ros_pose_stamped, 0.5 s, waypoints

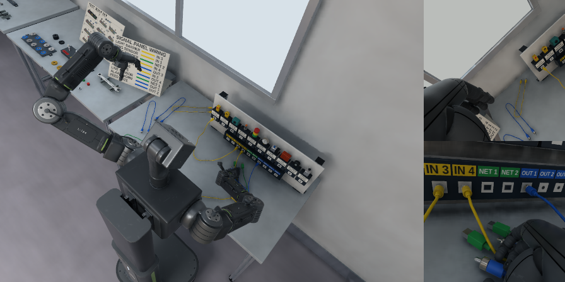R 578 -18 2, 37 45 -81, 83 -56 6, 14, tips 14 20 90, 14 58 91, 5 37 62, -8 34 55, -18 33 50. L 287 445 587, 0 0 -100, -100 0 0, 81, tips 13 10 103, 18 -89 104, 3 -90 105, -11 -90 102, -24 -88 86. Base. Camera -249 -359 1390, 52 32 -79, 66 -74 13
right_pose: {position: {x: 0.5783, y: -0.0183, z: 0.0018}, orientation: {x: -0.835, y: -0.456, z: -0.284, w: 0.117}}
right_gripper: {position: 0.0144}
right_thumb: {thumb_x: 0.0140, thumb_y: 0.0203, thumb_z: 0.0904}
right_index: {index_x: 0.0143, index_y: 0.0577, index_z: 0.0911}
right_middle: {middle_x: 0.0054, middle_y: 0.0368, middle_z: 0.0624}
right_ring: {ring_x: -0.0084, ring_y: 0.0339, ring_z: 0.0554}
right_little: {little_x: -0.0178, little_y: 0.0327, little_z: 0.0503}
left_pose: {position: {x: 0.2873, y: 0.4449, z: 0.5872}, orientation: {x: 0.707, y: -0.707, z: 0.000, w: 0.001}}
left_gripper: {position: 0.0806}
left_thumb: {thumb_x: 0.0126, thumb_y: 0.0104, thumb_z: 0.1033}
left_index: {index_x: 0.0177, index_y: -0.0890, index_z: 0.1042}
left_middle: {middle_x: 0.0033, middle_y: -0.0895, middle_z: 0.1052}
left_ring: {ring_x: -0.0105, ring_y: -0.0901, ring_z: 0.1021}
left_little: {little_x: -0.0237, little_y: -0.0879, little_z: 0.0857}
base: {forward: 0.0000, left: 0.0000, turn_left: 0.000}

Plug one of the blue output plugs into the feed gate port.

right_pose: {position: {x: 0.5806, y: -0.0183, z: -0.0035}, orientation: {x: -0.835, y: -0.454, z: -0.286, w: 0.124}}
right_gripper: {position: 0.0073}
right_thumb: {thumb_x: 0.0140, thumb_y: 0.0253, thumb_z: 0.0904}
right_index: {index_x: 0.0143, index_y: 0.0536, index_z: 0.0921}
right_middle: {middle_x: 0.0053, middle_y: 0.0369, middle_z: 0.0625}
right_ring: {ring_x: -0.0083, ring_y: 0.0344, ring_z: 0.0556}
right_little: {little_x: -0.0174, little_y: 0.0327, little_z: 0.0498}
left_pose: {position: {x: 0.2884, y: 0.4453, z: 0.5871}, orientation: {x: 0.707, y: -0.707, z: 0.000, w: 0.001}}
base: {forward: 0.0000, left: -0.0001, turn_left: 0.000}
